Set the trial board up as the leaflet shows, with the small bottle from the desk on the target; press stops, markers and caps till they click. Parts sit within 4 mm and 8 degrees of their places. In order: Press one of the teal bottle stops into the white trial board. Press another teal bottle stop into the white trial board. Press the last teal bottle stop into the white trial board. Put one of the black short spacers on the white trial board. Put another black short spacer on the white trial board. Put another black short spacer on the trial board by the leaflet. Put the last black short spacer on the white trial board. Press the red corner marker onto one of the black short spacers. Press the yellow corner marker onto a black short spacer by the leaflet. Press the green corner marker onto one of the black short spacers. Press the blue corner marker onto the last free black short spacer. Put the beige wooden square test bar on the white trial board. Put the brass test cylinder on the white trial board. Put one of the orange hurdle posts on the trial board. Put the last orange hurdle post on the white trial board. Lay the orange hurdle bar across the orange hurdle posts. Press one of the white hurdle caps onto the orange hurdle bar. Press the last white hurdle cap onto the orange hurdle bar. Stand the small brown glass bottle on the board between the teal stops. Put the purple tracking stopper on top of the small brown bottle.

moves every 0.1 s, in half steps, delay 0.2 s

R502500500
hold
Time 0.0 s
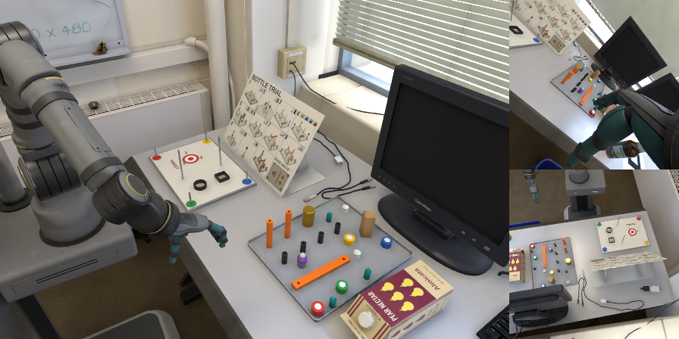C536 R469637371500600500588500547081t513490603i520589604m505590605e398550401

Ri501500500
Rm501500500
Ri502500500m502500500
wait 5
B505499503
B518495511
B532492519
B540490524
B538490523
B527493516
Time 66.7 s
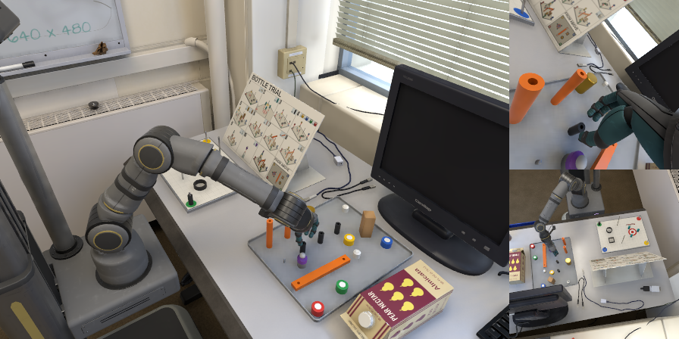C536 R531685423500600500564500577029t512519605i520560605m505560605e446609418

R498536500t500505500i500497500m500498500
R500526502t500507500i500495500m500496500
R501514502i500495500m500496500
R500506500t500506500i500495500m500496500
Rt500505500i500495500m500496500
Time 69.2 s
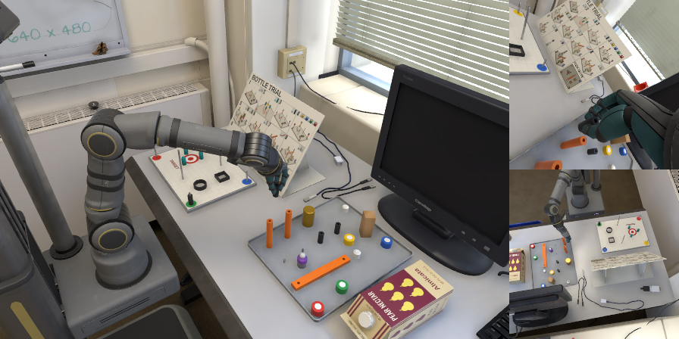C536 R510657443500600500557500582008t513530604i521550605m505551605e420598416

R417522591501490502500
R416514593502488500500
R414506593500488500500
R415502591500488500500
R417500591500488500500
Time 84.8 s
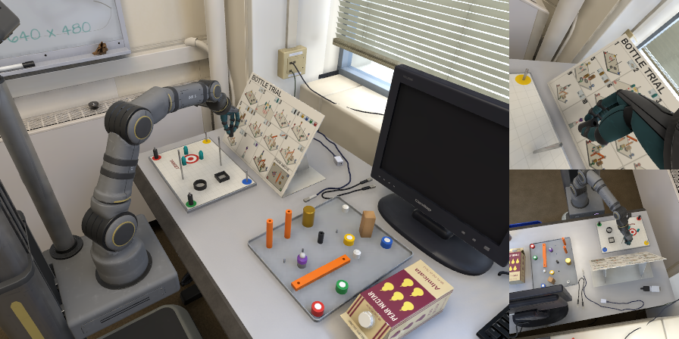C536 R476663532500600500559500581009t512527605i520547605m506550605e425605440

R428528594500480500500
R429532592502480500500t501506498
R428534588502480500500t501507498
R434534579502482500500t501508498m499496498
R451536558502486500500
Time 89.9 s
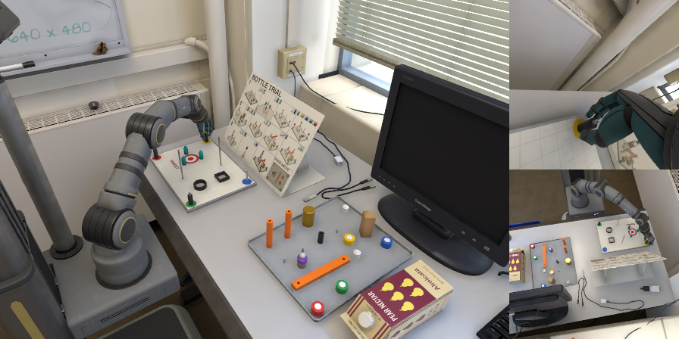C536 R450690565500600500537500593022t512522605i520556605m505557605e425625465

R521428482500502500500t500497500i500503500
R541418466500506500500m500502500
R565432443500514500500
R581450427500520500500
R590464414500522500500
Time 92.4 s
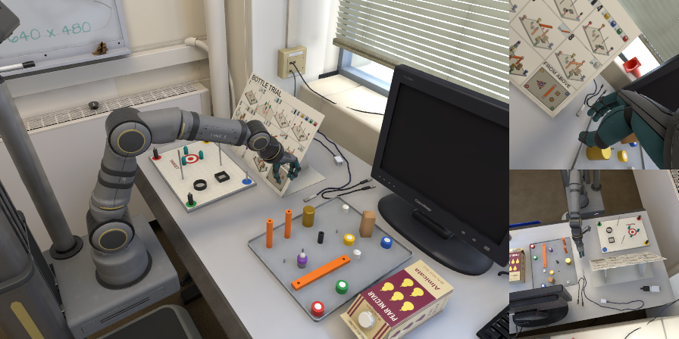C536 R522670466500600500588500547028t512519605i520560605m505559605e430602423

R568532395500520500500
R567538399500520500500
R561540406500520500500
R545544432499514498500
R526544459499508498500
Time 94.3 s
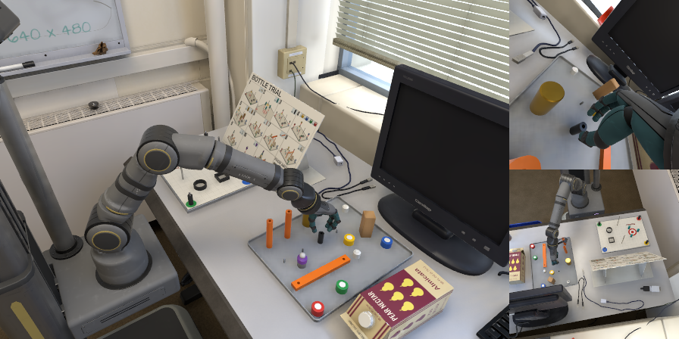C536 R544685432500600500597500524028t512519605i520560605m505559605e447610418

R500528500
R502536500
R502532500t500504500i500497500m500498500
R500524502t500506500i500494500m500495500
R500514502
Rt500505500i500494500m500495500
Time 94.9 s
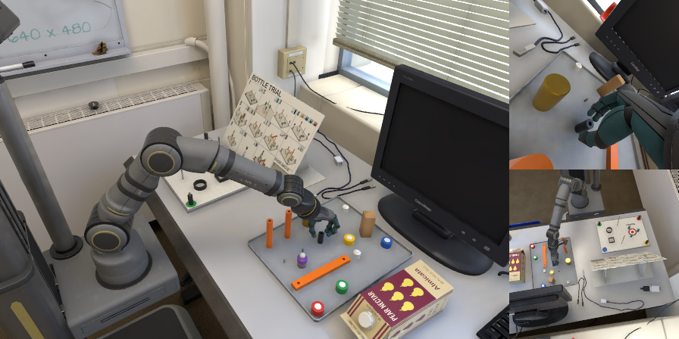C536 R544691432500600500597500524027t512519605i520559605m505559605e449611418

Rt500504500i500494500m500495500
R500500498t500504500i500494500m500495500
Rt500505500i500494500m500495500
Rt500501500i500494500m501500500
R500500500t500502499i500498499m500499499
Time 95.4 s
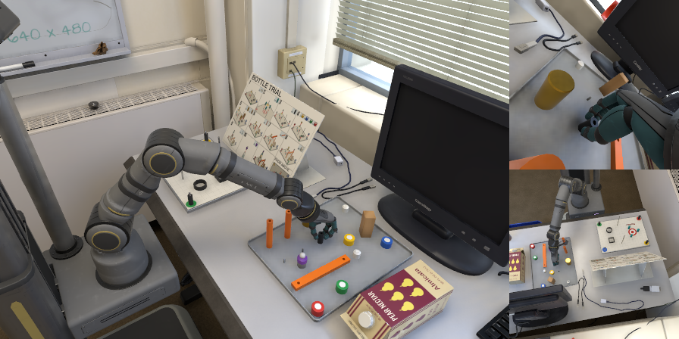C536 R544693432500600500597500524012t513527605i520550606m505552605e449612418

Rt500506498i499497499m500497499
R500496500t501508498m500496499
R500476500t501506498i499498499m500497499
R500452502t501506498
R491428512i499497498
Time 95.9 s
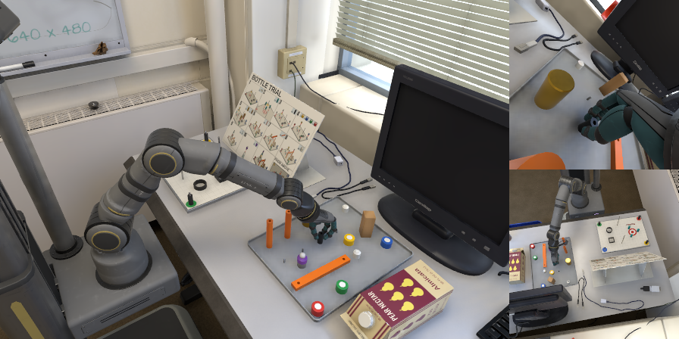C536 R544693432500600500597500524009t512528605i520548606m505551605e449612418

R479416526500498500500
R462420549500492500500
R444434571500486500500
R433448585500482500500t501507498
R427460592500482502500m500496498
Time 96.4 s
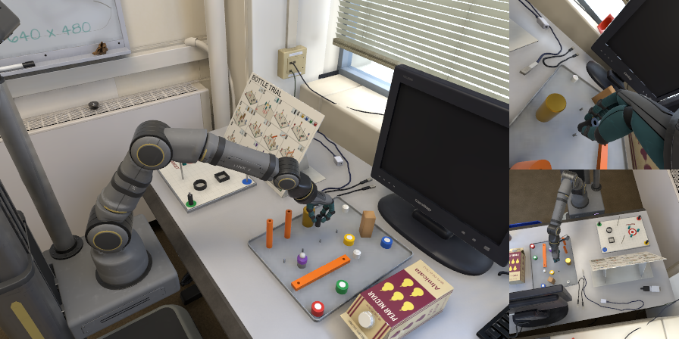C536 R540677436500600500597500526009t513528604i520548605m506551605e442607420

R427474594500482502500t501508498i499496499
R424488595500482502500
R424502595500482500500
R424512597502482500500
R424518595502484500500
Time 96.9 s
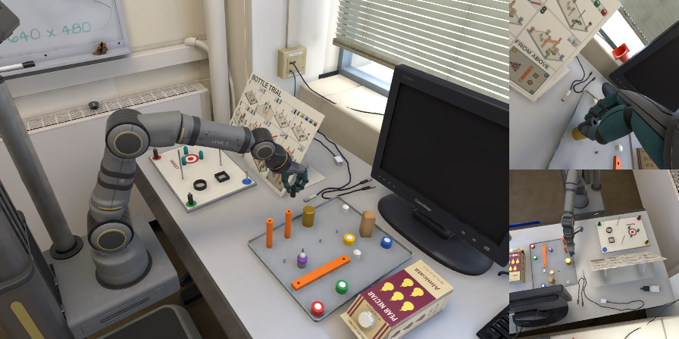C536 R524669458500600500592500540009t513528604i520548605m506550605e429601422

R424516597500484502500
R424514595500482502500
R424510595500482500500
R427506594500482500500
R430506588500484500500
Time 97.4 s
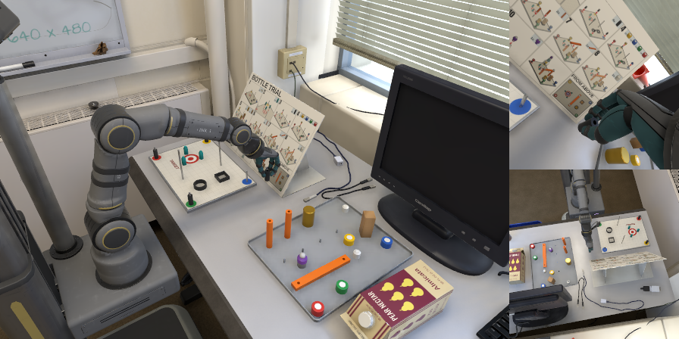C536 R506672480500600500585500552009t513528604i520548605m506550605e423599424

R447514568501488502500
R467522544502492500500
R485518519
hold
hold
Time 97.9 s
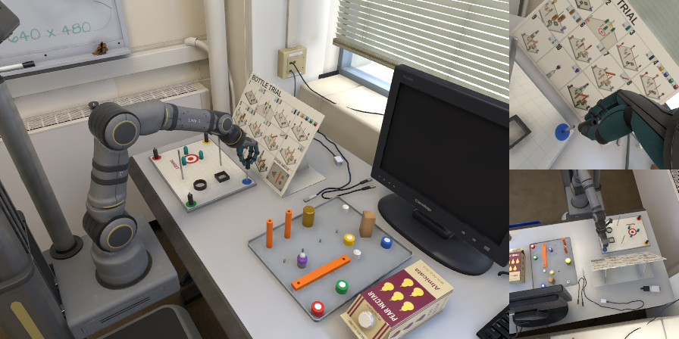C536 R491675498500600500579500561009t513528604i520548605m506550605e422600427

hold
hold
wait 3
R502506500
R502512500
R502518500
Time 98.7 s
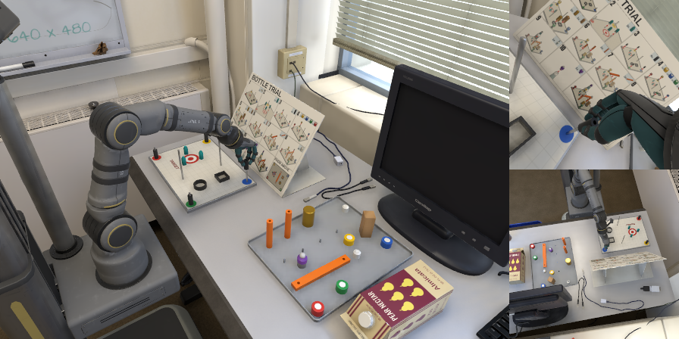C536 R491676499500600500579500562009t513528604i520548605m506550605e422600428

R502516500
R502510500
hold
hold
hold
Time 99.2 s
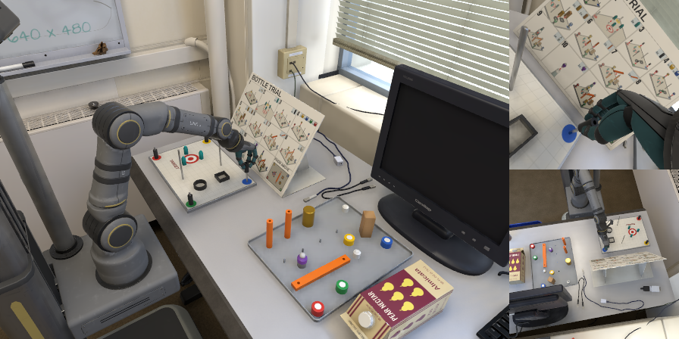C536 R491680500500600500579500562009t513528604i520548605m506550605e423601429

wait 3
R500510498
R500522498
R502536500
R502542500
R500542500
R500536498
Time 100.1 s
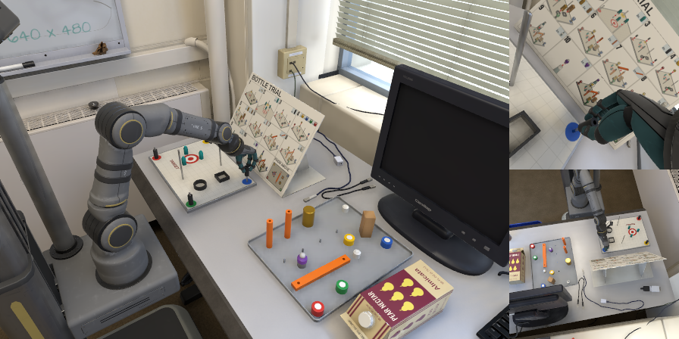C536 R491684500500600500579500562009t513528604i520548605m506550605e424601430

R500522498
R502512499t500506498i500497499m499497499
R500500500t500502500i500499500m500499500
R500496500t500499500i500501500m500501500
Rt500499500i500502500m501502500
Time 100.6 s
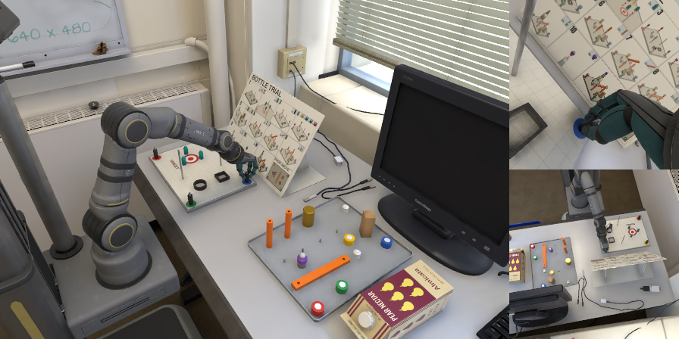C536 R491690500500600500579500562009t513528604i520548605m505550605e426602433

Rt500498500i500502500m500502500
R502498499t500498500i500503500m500503500
Rt500495500i500507500m500505500
Rm500504500
hold
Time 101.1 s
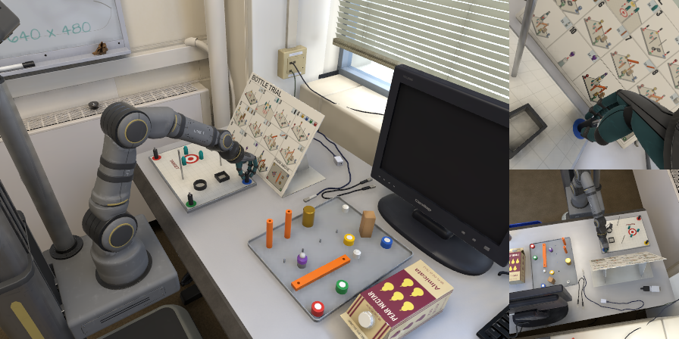C536 R491690500500600500579500562015t512525605i520551605m506554605e426602433

R500496500
R500476498
R504454493t500498500i500502500m500502500
R510434474500502500500t500493500i500508500m500508500
R517426453t500491500i500510500m500509500
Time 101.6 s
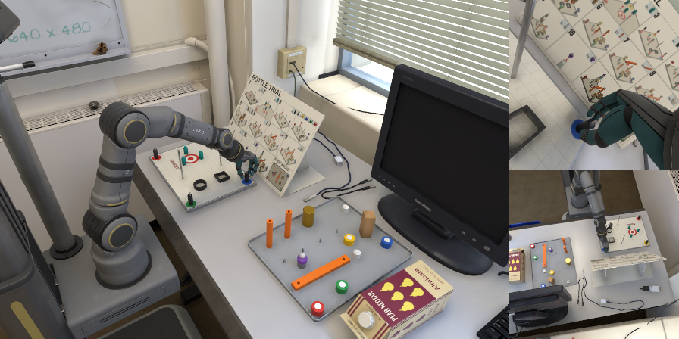C536 R491687499500600500579500562023t512522604i520557605m506557605e425602432

R528436424500506500500
R535452403500508502500
R540466390500508502500
R541472386500508500500
R541474386498508500500
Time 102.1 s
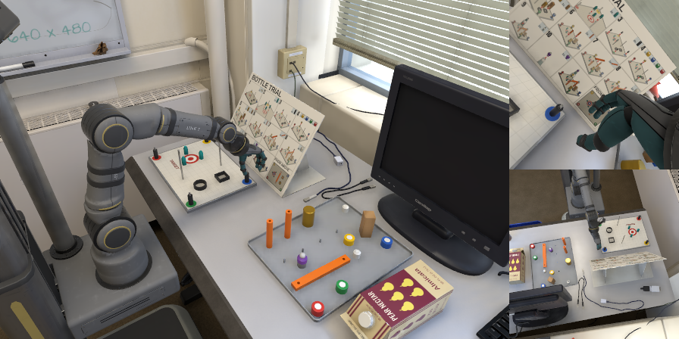C536 R496674484500600500581500558041t512513604i520567605m506566605e419599423

R541474386498508500500
R541476386498508501500
R542478384500510500500
R544480385500510500500
R544482385500508500500
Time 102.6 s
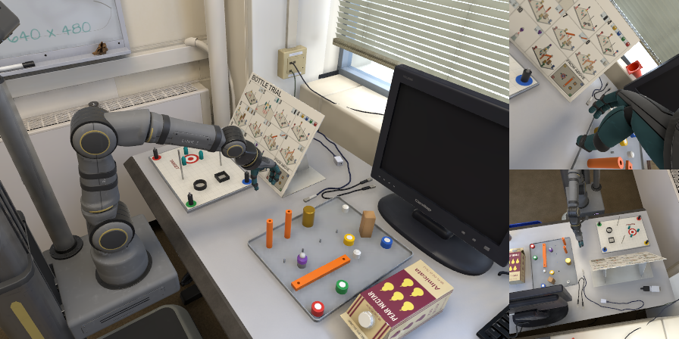C536 R506667457500600500585500553042t512513604i520567605m506566605e415597416

R544488385498508500500
R542496384498508500500
R541508386500510500500
R541520386500508500500
R540534390500508500500
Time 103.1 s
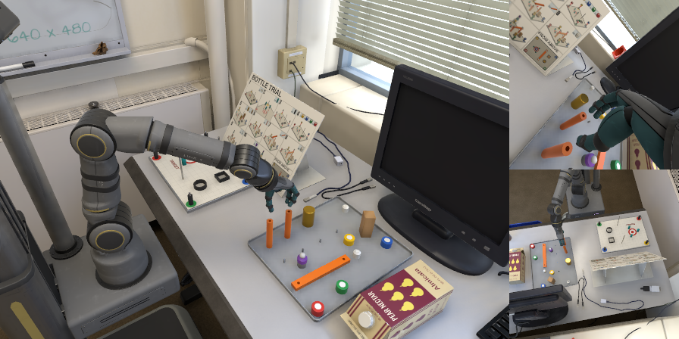C536 R515664430500600500588500547042t512513604i520567605m506566605e417598414

R538542392498508500500
R537548394498508500500
R539548394500508500500
R540548392500508500500
R539548394500508500500
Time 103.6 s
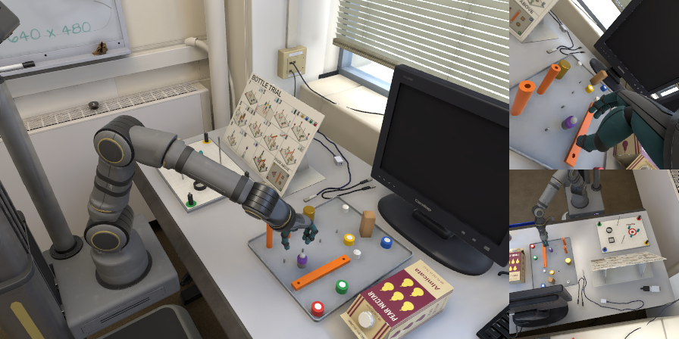C536 R524673404500600500591500541042t512513604i520567605m506566605e429601413

R536548398498508500500
R535546405498508500500
R525544430
R514540456500504498500
R507526481
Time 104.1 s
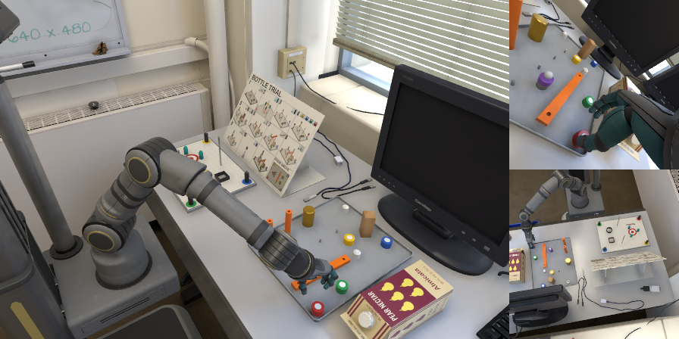C536 R533684380499600500593501536042t512513604i520567605m506566605e445609406

hold
hold
hold
hold
hold
hold
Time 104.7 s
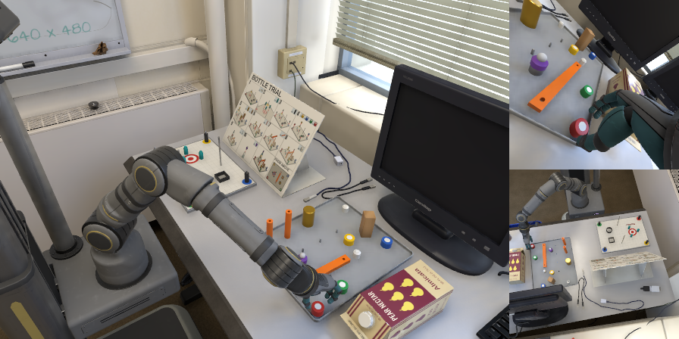C536 R534689376500600500594500534042t512513604i520567605m506566605e449613403

R501512502
R501524502
R501530502
R501528502t500504500i500497500m500497500
R501520502t500506500i500491500m500495500
R500514500i500490500m500495500
Rt500505500i500494500m500495500
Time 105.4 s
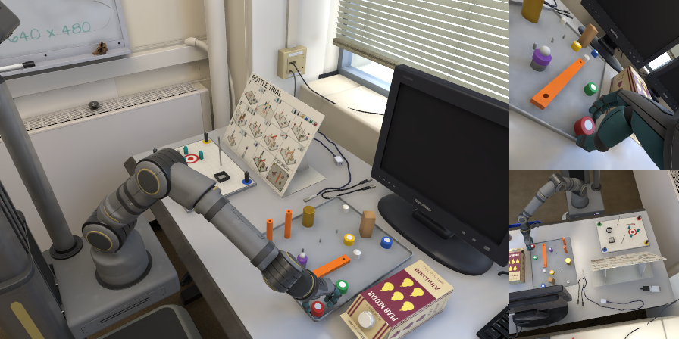C536 R534694377500600500594500535041t512513604i520567606m506566605e450614402

Ri500496500m500495500
Rt500504500m500495500
Rt500505500
hold
R502502500t500506500
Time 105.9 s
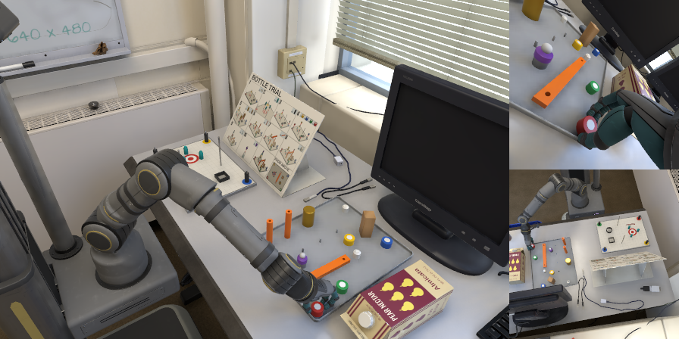C536 R534695377500600500594500534029t513516605i520557606m506558605e451614402

R501484504t501513497i499493498m499494498
R497460514t502525492i498487496m499488495
R484438543500494500500t503528490i498486495m499487494
R469430571500488500500t502521493i498489496m500489495
R458432593500484500500t501517495i498491497m500491497
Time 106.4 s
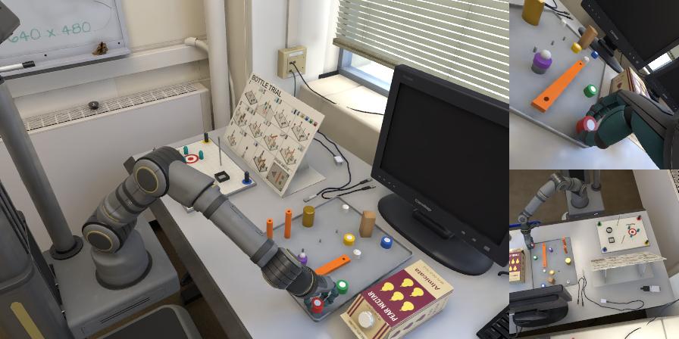C536 R534690378500600500594500535022t513520604i520554605m505556605e449613403

R454438600500484500500t501514497i499492498m500493498
R451442603500484500500t501511497i499494498m500495498
R448442605500484502500t500508498i499496499m500496498
R447444605501482502500t500505499i499497499m500497499
R445446604501482502500t500506499i499496499m500496499
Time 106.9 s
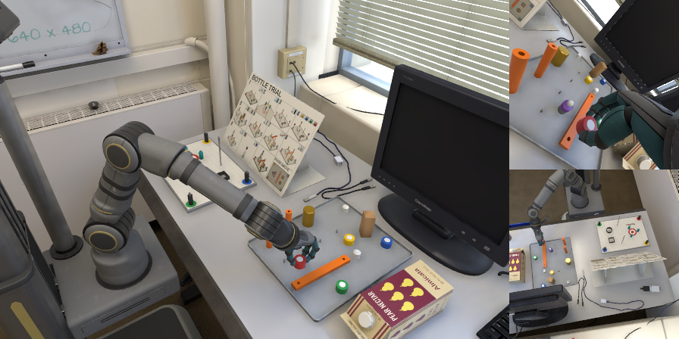C536 R524675400501600500589499546023t513520604i520554605m505556605e434603410

R443452604502482500500t501512497i499494498m500494498
R440458605500482500500t501517496i499491498m500492497
R438468607500482502500t501518496
R435478608500482502500t501518495m500491496
R433486608501482502500t501517496m500492497
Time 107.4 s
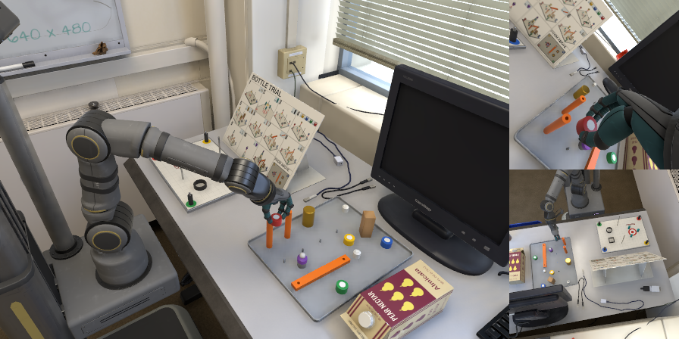C536 R510664425501600500581500558023t512519604i520554605m505555605e416597413

R430490605502482500500t501513497i498493498m500494498
R428492604502480500500t501511497i499495498m500495498
R428492604500480500500t501508499i499496499m500496499
R426492604500480502500t501506499i499497499m500497499
R425492601500482502500t501508499i499496499m500496499
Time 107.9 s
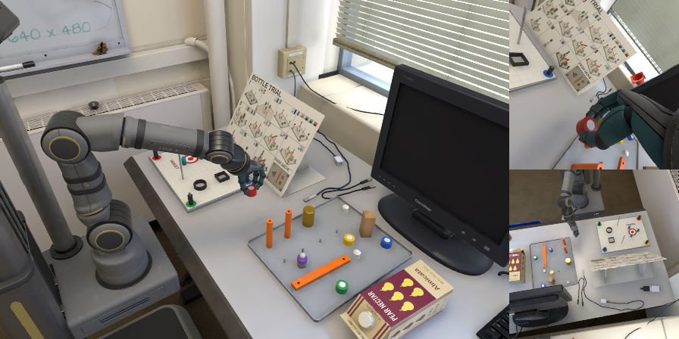C536 R494661450501600500572500569023t512519604i520554605m506555605e403597412

R421492599502482500500
R419492598502482500500
R418490596502480500500
R418490596500480502500t501507499
R416486593501480502500i499497499m500497499
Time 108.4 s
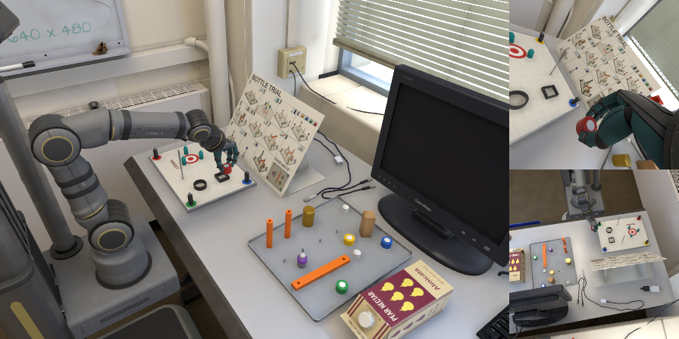C536 R475659474501600500561500579024t512519605i520554605m506556605e397598410

R414484593501482502500t501506499
R413482590502482500500
R413484588500482500500
R411490588500480500500t500507499
R410500586502480500500i500496499
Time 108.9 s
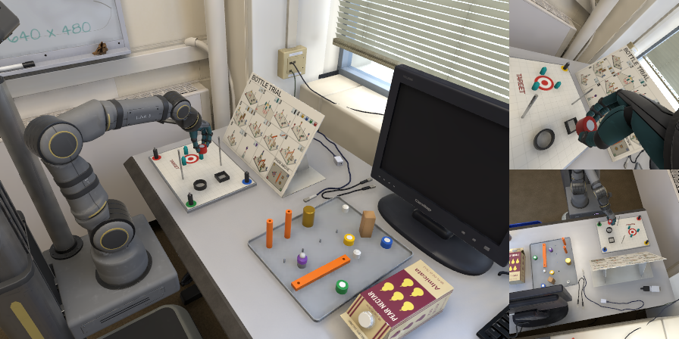C536 R455656496500600499548500588024t512518605i520554605m506556605e396598411

R408514583502482500500t500508498m499496498
R407526581501482502500
R409536579501482502500
R410544575502482500500t501509498i499495499
R411552572502484500500t501514497i499493498m500494498
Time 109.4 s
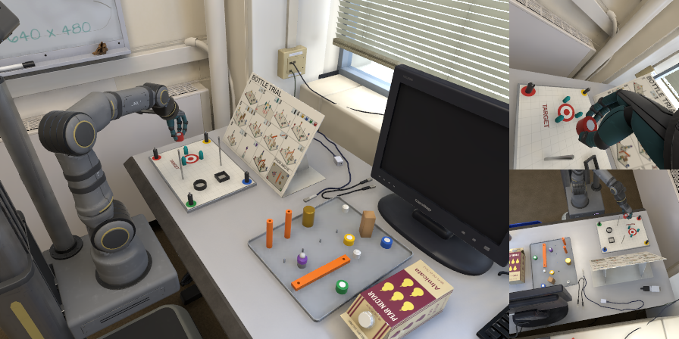C536 R433658516500600499534501594024t512519604i520554605m505555605e401597416

R412558570502484500500t501516496i498492497m500493497
R415562566502484500500
R420562559502486500500i498492497m500492497
R440558543502490500500t502517496i499491498
R465550527500492500500t502519495i499490497m500491497
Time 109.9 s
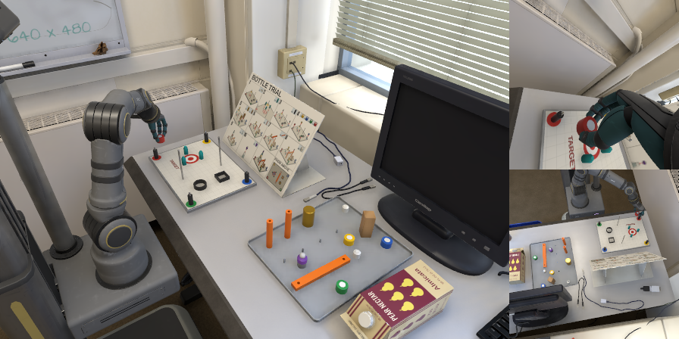C536 R412671533500600500521500598023t512519604i520554605m505555604e417600430

R487532511500496500500
Rt502518495i498491497
Rt502515496i498492498m500493498
Rt501513497i499493498m500494498
Rt501512498i499494499m500495499
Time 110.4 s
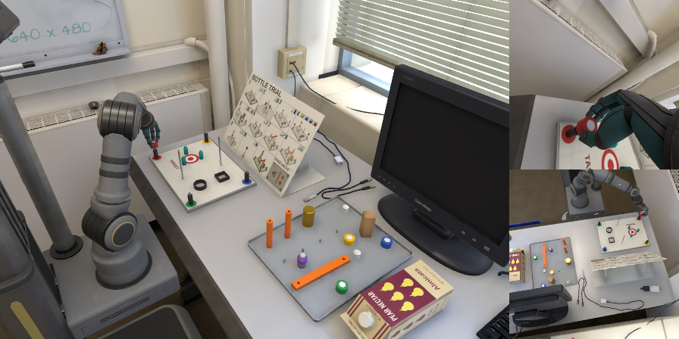C536 R405679538500600500517500599022t512519604i520553605m505555605e420604440

Rt501510498
Rt501508499i499495499m500496499
Rt501506499i499496499
Rt501505499i499497499m501497499
Rt500504499m501498499
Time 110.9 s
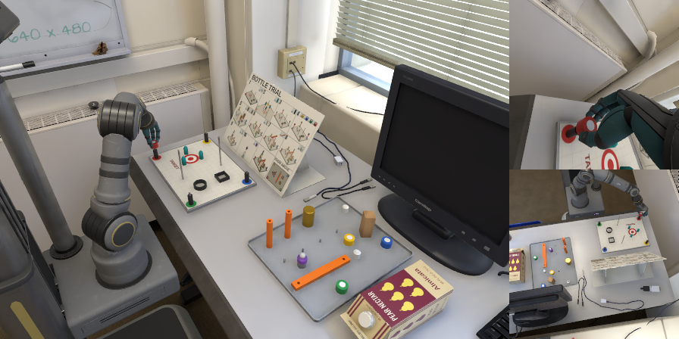C536 R405679537500600500517500599024t512519605i520554606m505555605e420604440

Rt500504499i500498499
Rt500504499
Rt501507499i500497499
R502498499t501511498i499495498m499495498
Rt501515497i498493498m499494498
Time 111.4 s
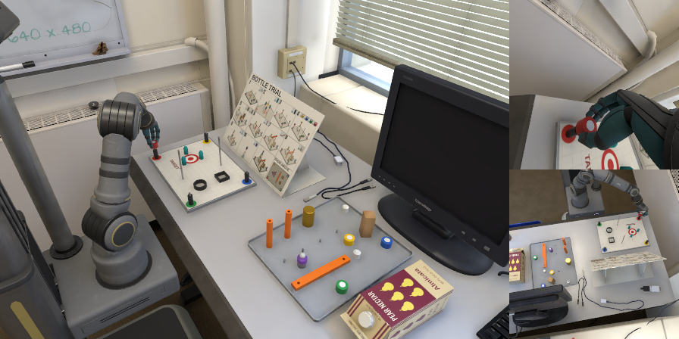C536 R405679537500600500517500599025t512518604i520554605m506555605e420604440

R503498497m500493498
Rt502515497m500493498
R502498499t502514497
Rt501512497m500494498
Rt501510498i499494498m500495498
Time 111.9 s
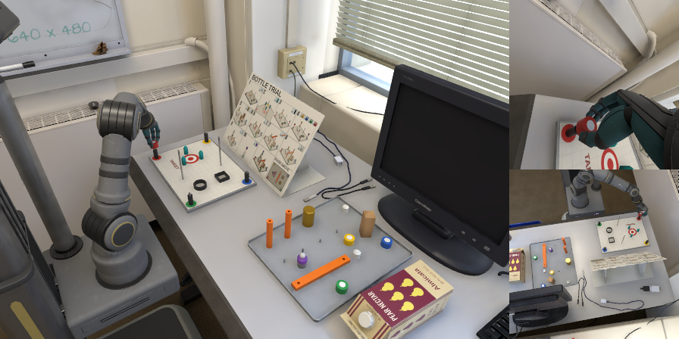C536 R405679537500600500517500599023t512519604i520554605m505555605e420603440

Rt500507499i500496499m500497499
R500500500
R498504501t500507499
R500508500t501507499i499497499
R500508500t501506499
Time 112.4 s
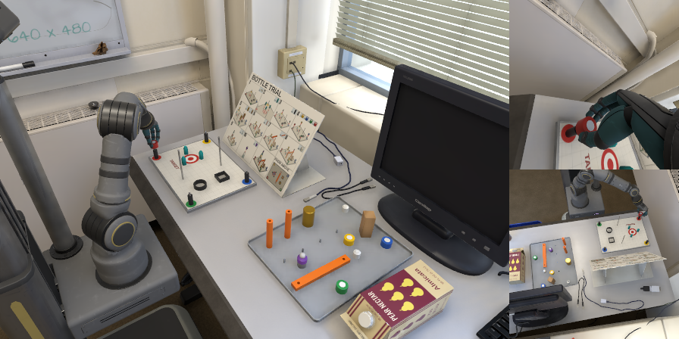C536 R405679537500600500517500599024t512518605i520554605m505555605e420603440

Rm500498499
hold
Rt501507499m500497499
Rt501509498i499496499m500496499
Rt501510498i499495499m500495499
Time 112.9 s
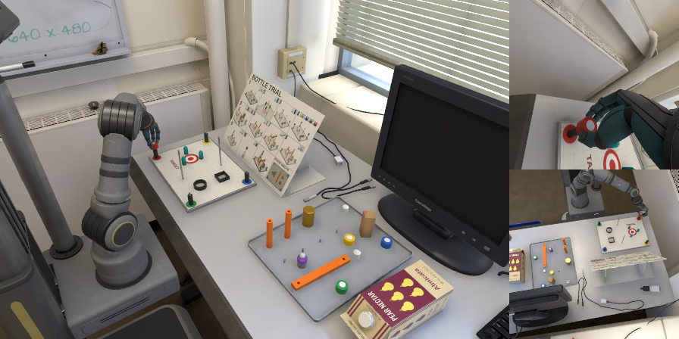C536 R405681538500600500517500599024t512518605i520554605m505555605e420604441

hold
Rm500495498
Rt500509498
Rt500507499m500496499
Ri499496499
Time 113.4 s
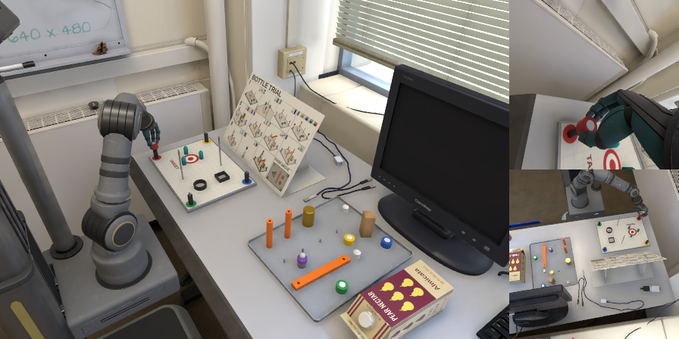C536 R405681538500600500517500599024t512519604i520554605m505555605e420604441

hold
R502502499t502516497i499492498m500492497
R502506499t503528491i498486495m499487494
R500512498t505536484i497481492m499482491
R500516498
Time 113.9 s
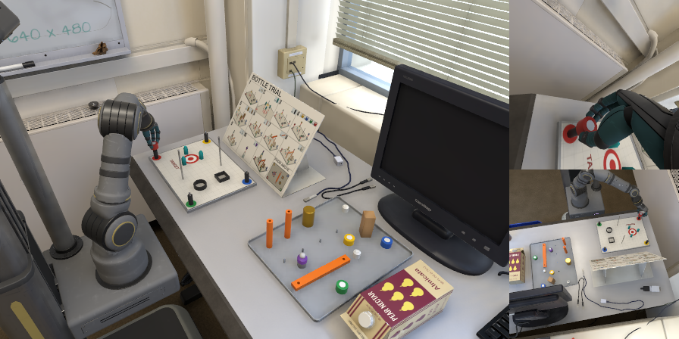C536 R405681538500600500517500599023t512519605i520554605m505555605e420604441

R500518498t505536484i497480492m500481491
R500520498t504536484
R500524498
hold
Rt506537483m496482492
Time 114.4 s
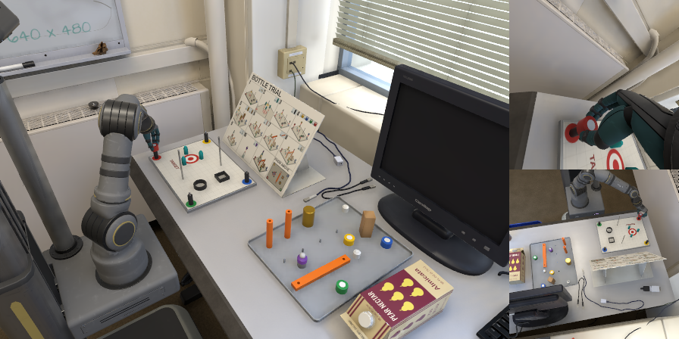C536 R405684538500600501517499599022t511520604i519552605m508555605e420604442

hold
hold
R503510497
R503502497
R503490497
R503484497
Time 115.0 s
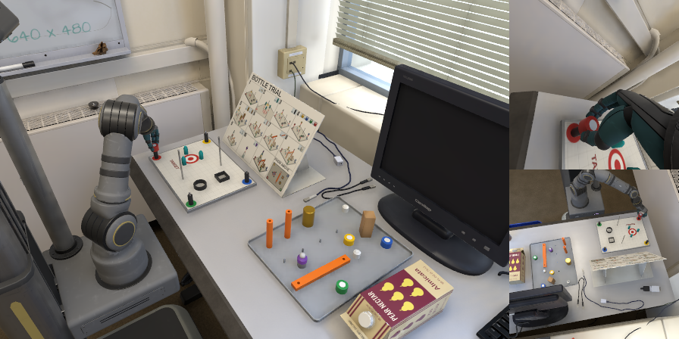C536 R405684538500600500517500599020t510521604i519552605m508555605e420605442

R503484497
R502486499m496480490
R502486499
hold
hold
